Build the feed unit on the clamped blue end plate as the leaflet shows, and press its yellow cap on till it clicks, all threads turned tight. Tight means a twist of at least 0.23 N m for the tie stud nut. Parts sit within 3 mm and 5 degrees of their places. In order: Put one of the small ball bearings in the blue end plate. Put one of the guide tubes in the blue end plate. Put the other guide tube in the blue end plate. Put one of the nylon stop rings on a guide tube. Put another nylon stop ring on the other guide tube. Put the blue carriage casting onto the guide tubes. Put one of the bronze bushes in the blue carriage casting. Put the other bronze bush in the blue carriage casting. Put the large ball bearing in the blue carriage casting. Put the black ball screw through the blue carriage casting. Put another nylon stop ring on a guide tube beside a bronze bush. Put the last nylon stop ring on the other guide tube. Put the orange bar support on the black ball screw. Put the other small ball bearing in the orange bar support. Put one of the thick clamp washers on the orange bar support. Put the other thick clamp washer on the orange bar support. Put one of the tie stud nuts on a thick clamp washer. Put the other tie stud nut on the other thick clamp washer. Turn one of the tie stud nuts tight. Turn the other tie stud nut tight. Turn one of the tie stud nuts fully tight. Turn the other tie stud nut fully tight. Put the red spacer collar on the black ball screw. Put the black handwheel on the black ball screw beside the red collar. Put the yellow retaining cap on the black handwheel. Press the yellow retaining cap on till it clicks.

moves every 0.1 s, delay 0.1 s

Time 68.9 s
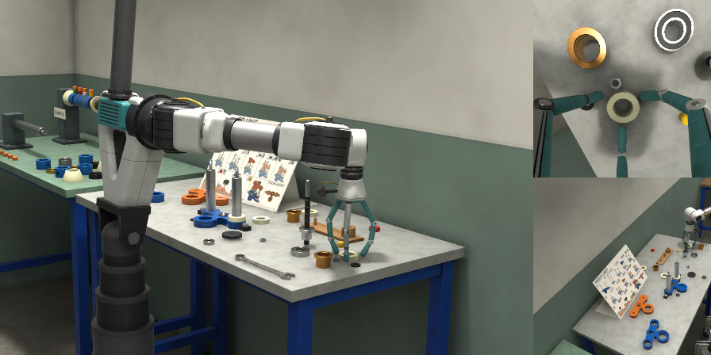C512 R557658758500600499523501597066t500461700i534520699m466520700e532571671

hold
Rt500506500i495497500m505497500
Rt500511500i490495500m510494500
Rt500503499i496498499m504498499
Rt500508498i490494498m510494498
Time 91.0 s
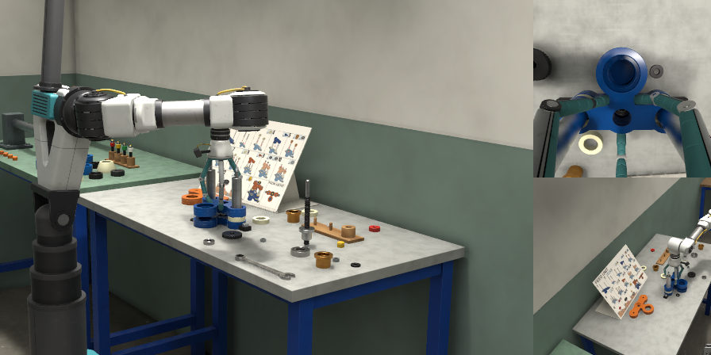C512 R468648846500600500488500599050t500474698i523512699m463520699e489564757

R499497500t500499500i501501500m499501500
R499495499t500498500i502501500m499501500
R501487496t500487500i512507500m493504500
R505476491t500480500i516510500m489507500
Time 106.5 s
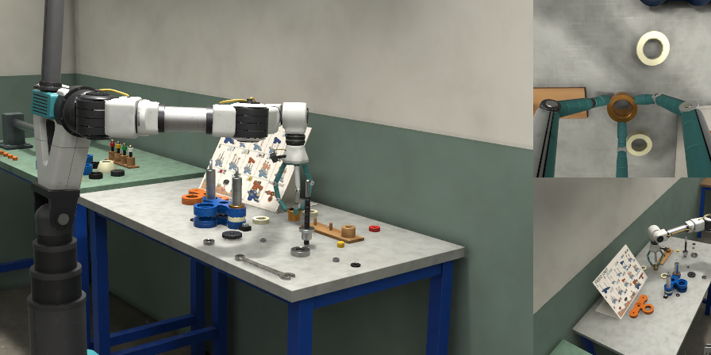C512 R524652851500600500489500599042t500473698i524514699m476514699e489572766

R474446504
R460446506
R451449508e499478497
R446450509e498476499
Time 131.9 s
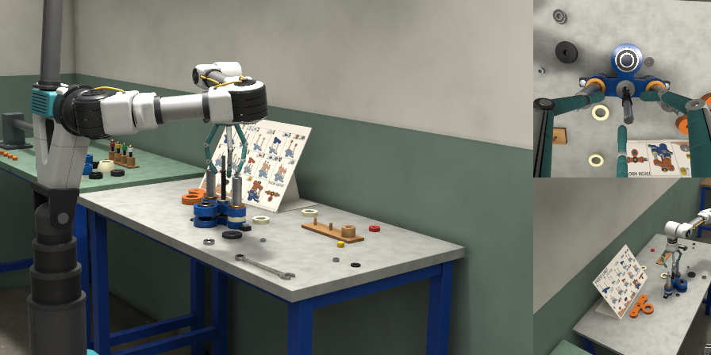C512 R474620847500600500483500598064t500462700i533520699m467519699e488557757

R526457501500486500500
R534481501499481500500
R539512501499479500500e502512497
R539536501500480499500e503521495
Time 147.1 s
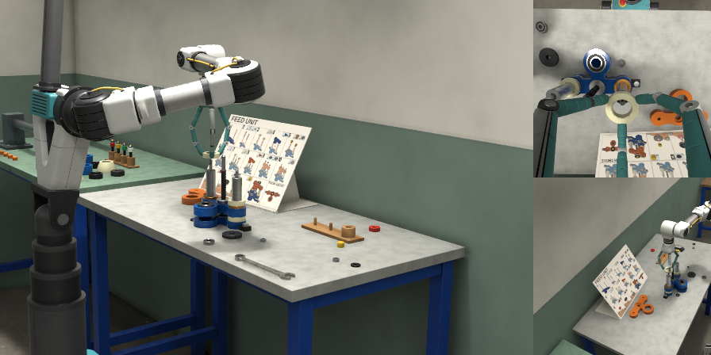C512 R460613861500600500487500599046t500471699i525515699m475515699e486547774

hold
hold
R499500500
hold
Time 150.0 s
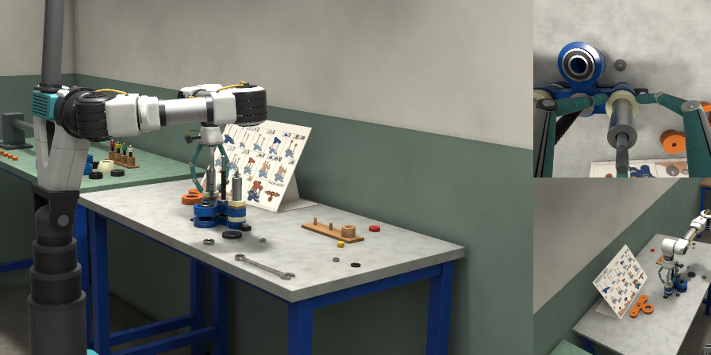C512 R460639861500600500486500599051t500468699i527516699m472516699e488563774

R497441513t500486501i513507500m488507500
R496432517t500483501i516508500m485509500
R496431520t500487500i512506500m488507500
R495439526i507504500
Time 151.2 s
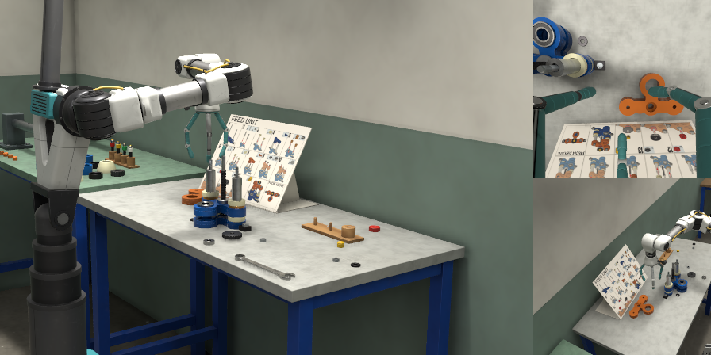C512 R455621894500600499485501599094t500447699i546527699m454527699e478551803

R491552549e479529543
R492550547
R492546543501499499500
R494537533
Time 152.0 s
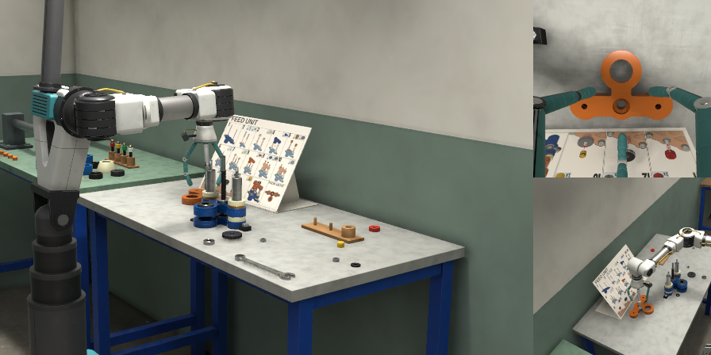C512 R451648917500600500483500599094t500447699i546527699m454527699e465568826

hold
hold
hold
R499510498
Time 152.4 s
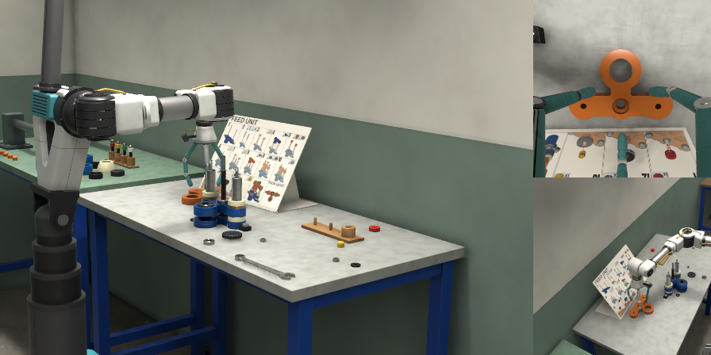C512 R451648918500600500483500599094t500447699i546527699m454527699e465568826

R500520497
R500526496
R499523498
R498514499
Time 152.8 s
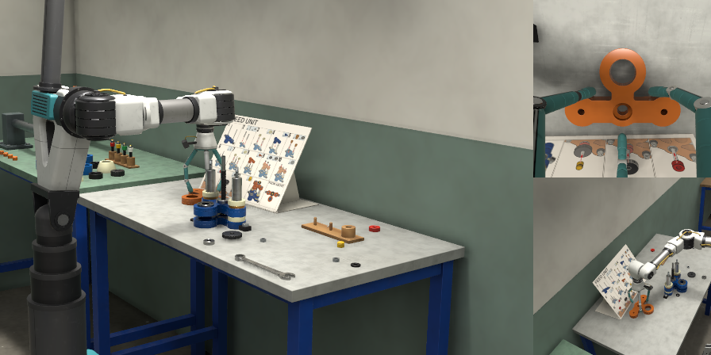C512 R452655917500600500483500599094t500447699i546527699m454527699e465571826

R498507500
hold
hold
hold
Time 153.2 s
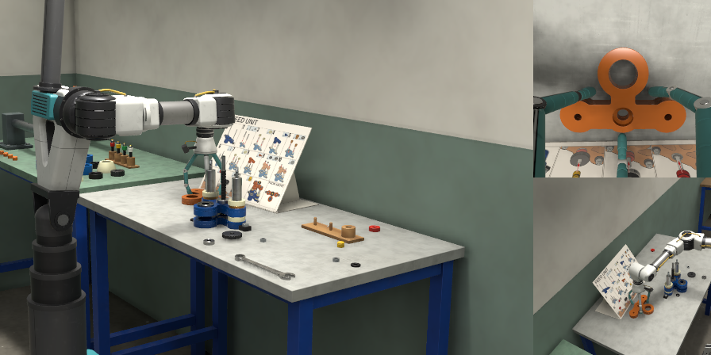C512 R451658917500600500483500599094t500447699i546527699m454527699e465573826

Rt500503500i498498500m502498500
Rt500508500i493496500m507496500
Rt500512500i490494500m510494500
Rt500512500i489494500m511494500
Rt500512500i490494500m510494500
Rt500512500i490494500m499500500
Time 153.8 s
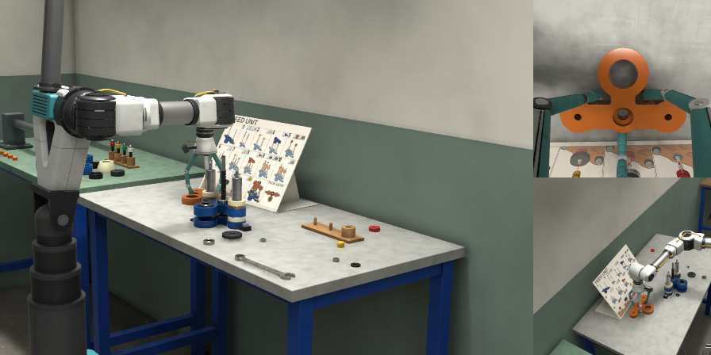C512 R451658917500600500483500599072t500459700i537521699m462522700e465573826

Rt500512500i490494500m499501500
Rt500512500i490494500
Rt500504499i495498499m507496499
Rt500511495i484491494m523487495
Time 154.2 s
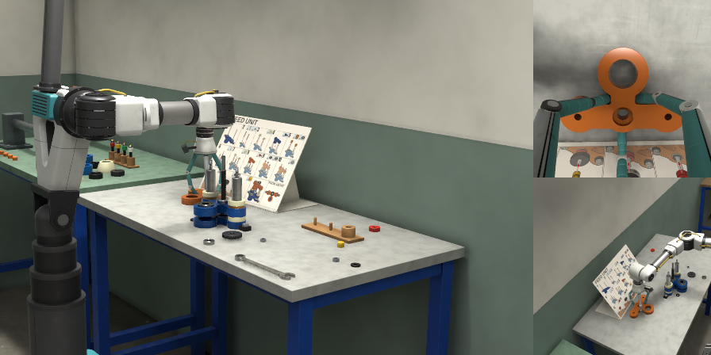C512 R451658916500600500483500599054t500473700i525514700m461522700e465573826

Rt500520492i472484489m536479490
Rt500524491i469483487m538478488
Rt500523493
R499496500
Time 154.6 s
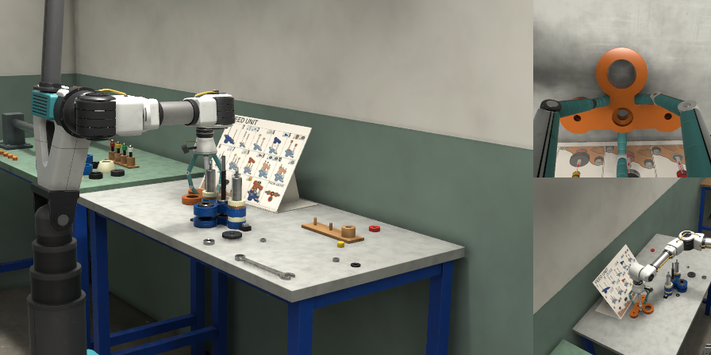C512 R451658917500600500484500599049t500475698i523512698m464521699e465573826

R499493499i469485488e499494501
R499486497
R500476493
R502463483
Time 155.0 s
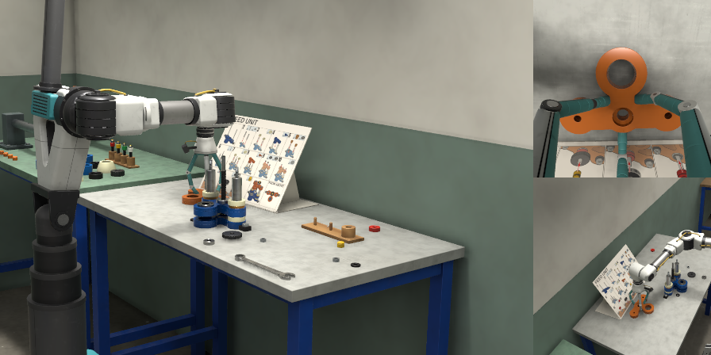C512 R452657916500600500483500599049t500475698i523512698m464521699e466572825

R505451473
R508445463500501500500
R508444457e523470463
R509445455i468486488m536477489e522469458
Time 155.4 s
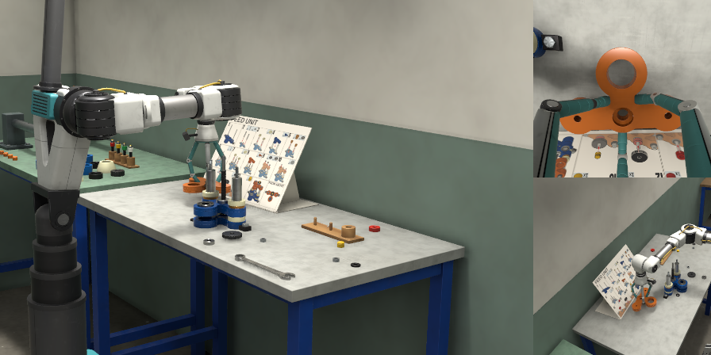C512 R453644909501600501484499599049t500475698i523512698m464521699e471565818

R509446454e519470459
R509445454e516471459
R509446454499501500500e514474458
R509446454e512475457
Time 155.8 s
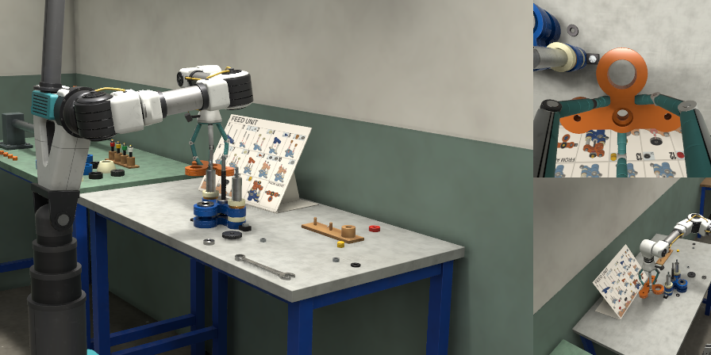C512 R457626894501600501484499599049t500475698i522512698m464521699e479555803

R509448453e510475456
R509451450499501500500
R510456447
R511466442
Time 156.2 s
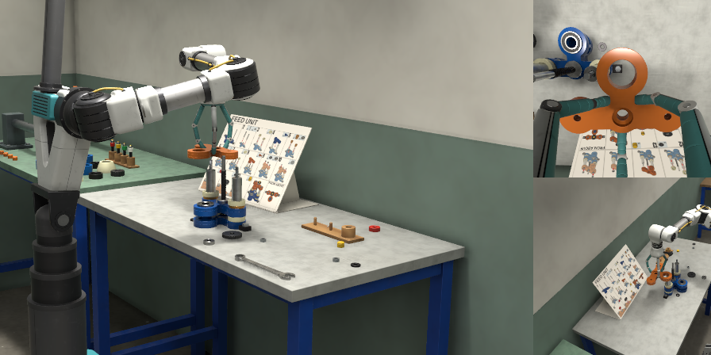C512 R461610878501600501485499599049t500475698i522513698m463521699e482546788

R513476439499501501500
R513488439e507503441
R511497444e504504444
R507504456499501500500t500521494i469487488m537479489
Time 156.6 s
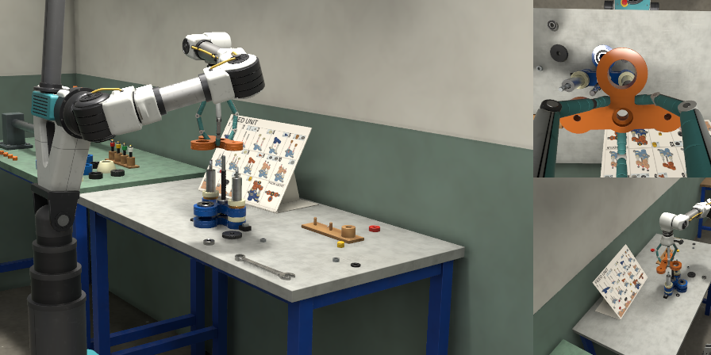C512 R465601858500600501486499599049t500475698i522513698m463520699e485544769

R504506471
R502505485
R500501495
hold
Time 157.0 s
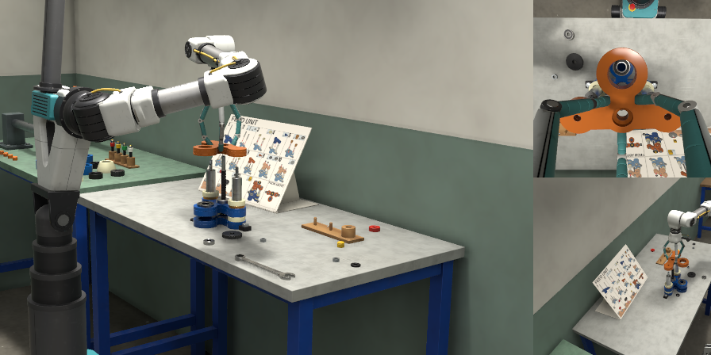C512 R468604846500600501487499599049t500475698i522513698m464521699e486546757

hold
R497506501500501500500
R497515501
R497520501500502500500
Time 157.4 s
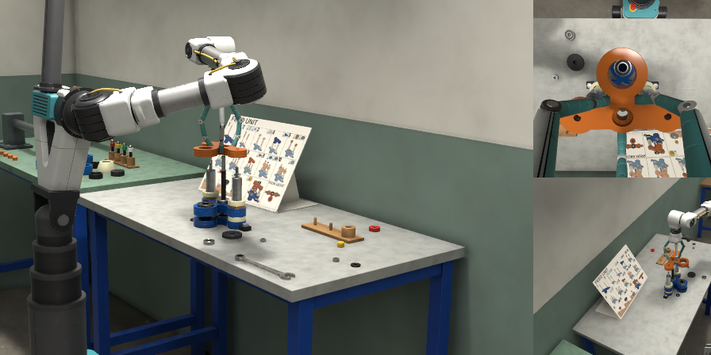C512 R468604845500600500487500599049t500475698i522513698m464521699e486546757

R498518501
R498517500
R498517500i468488488m538479488
R498518500
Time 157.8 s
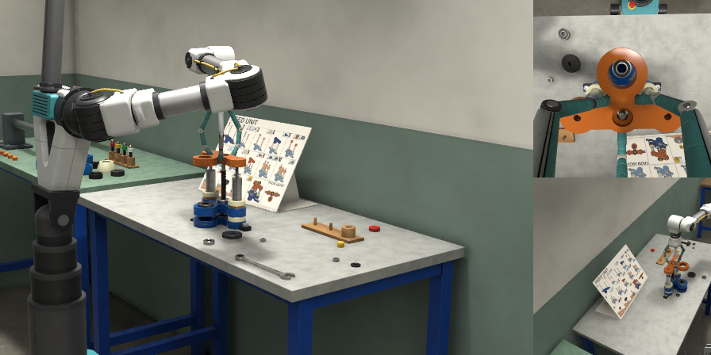C512 R468612846500600500489500599049t500475698i522513698m464521699e487550757

R498519500
R498516500
R498512500
hold
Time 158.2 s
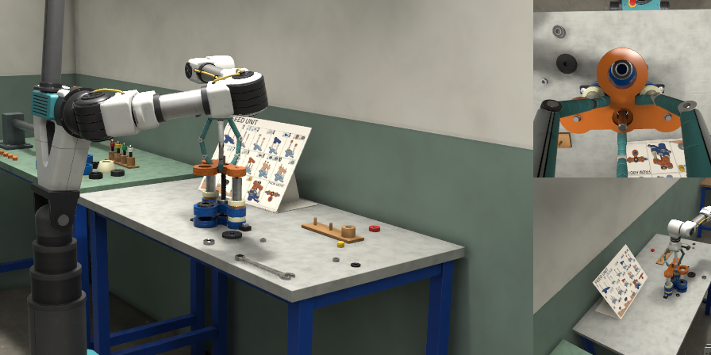C512 R468619845500600500489500599049t500476698i522513698m464521699e488554757

hold
hold
hold
R498500500t500515496i475491491m529483492
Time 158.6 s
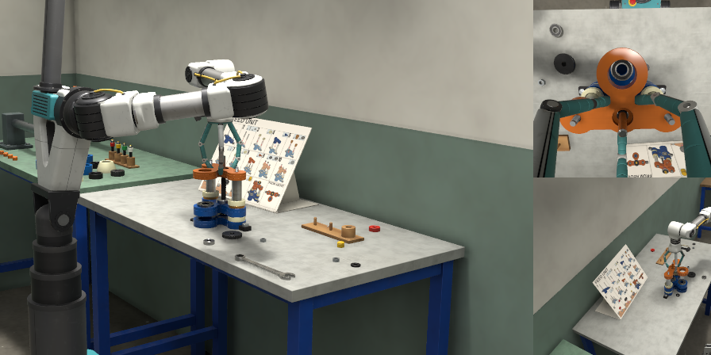C512 R468621845500600500489500599049t500476698i522513698m464521699e488555756

Rt500505499i491497498m510494499
Rt500499500i501500500m500501500
R498498501t500499500i501501500m499501500
R499497501t500499500i501501500m499501500
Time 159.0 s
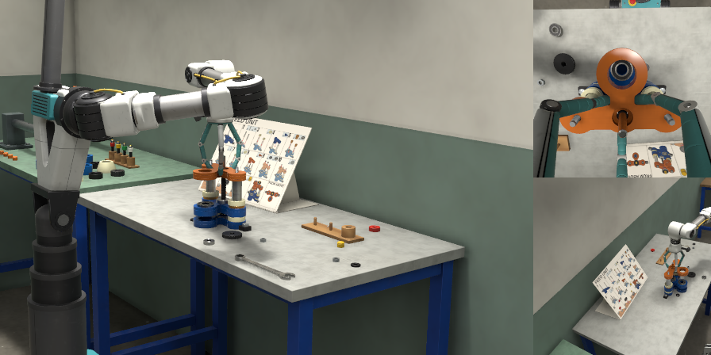C512 R468621845500600501489500599052t500474698i524513699m462522699e488555756

R499496501t500498500i502501500m499501500
R498489500t500493500i506504500m496502500
R498481500t500482500i515510500m491505500e498489497
R498471500t500479501i517511500m488507500
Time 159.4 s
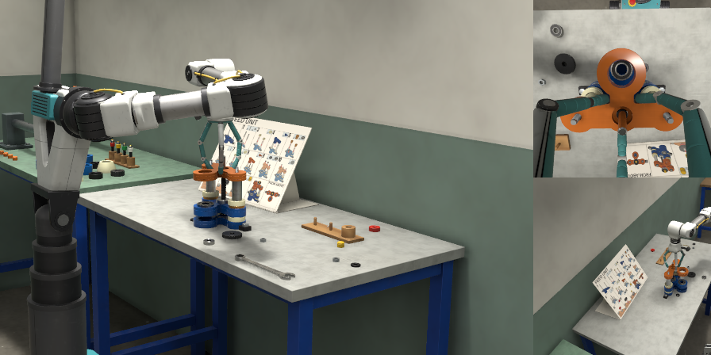C512 R468619846500600500489500599062t500468698i528516699m459524699e488555757

R499466500t500485501i513508501
R499469500m496502500
R499477500m501500500
R498486501m503499500
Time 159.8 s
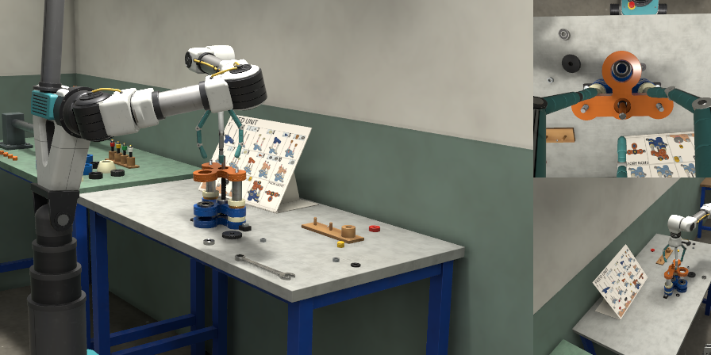C512 R468610845500600501489500599095t500449699i544526700m449529699e487549757

R498493500m504498500
Rm504498500
Rm504498500
Rm503498500
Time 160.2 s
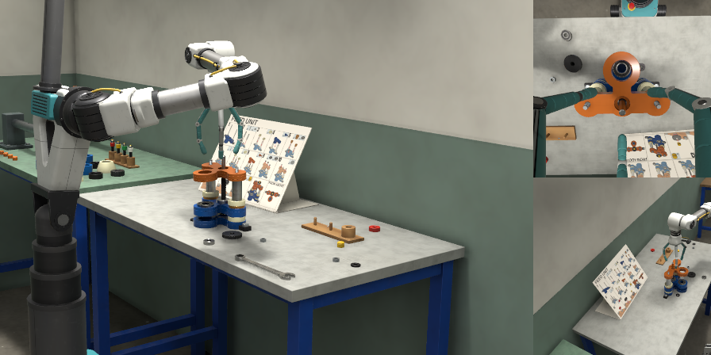C512 R468607846500600500489500599092t500449699i544526700m452528699e486548757

hold
Rt500497501i502501500m499500501
Rt500486502i512506502m489506502
Rt500472502i525514502m475514502
Rt500465500i532519500m468518500
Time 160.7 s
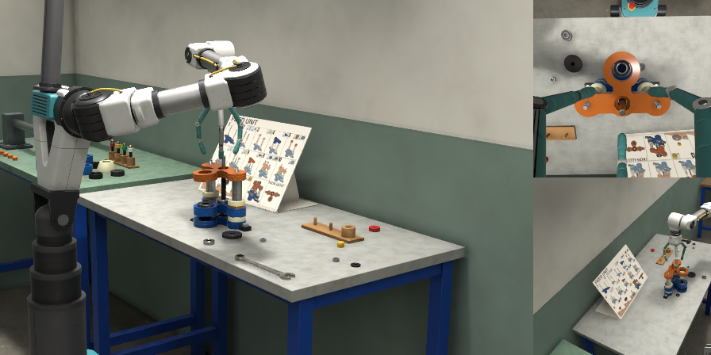C512 R468607845500600500489500599099t500443701i548528701m451528701e486548757

Rt500472498i526515497m474515497
Rt500484498m487508498
hold
Rm499501500
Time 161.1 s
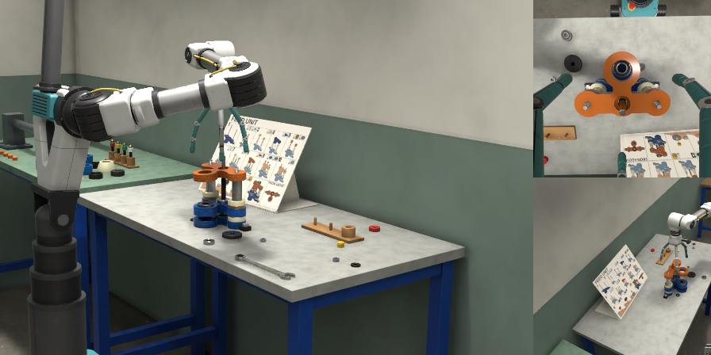C512 R468607845500600500489500599174t500407700i581547700m419547700e486548757

hold
B497498500
B489490500
B478478500
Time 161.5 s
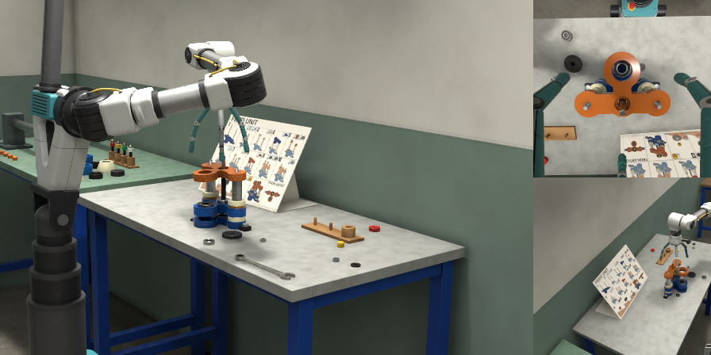C512 R468607845500600500489500599175t500403700i583548699m417548700e486548756

B467468500
B461461500
B459460500
B462463500
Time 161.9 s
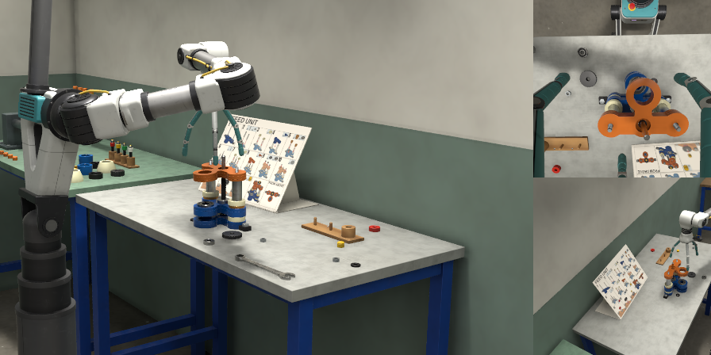C512 R464607826500600500489500599175t500403700i583548699m417548700e483548739

B469471500
B479481500
hold
hold
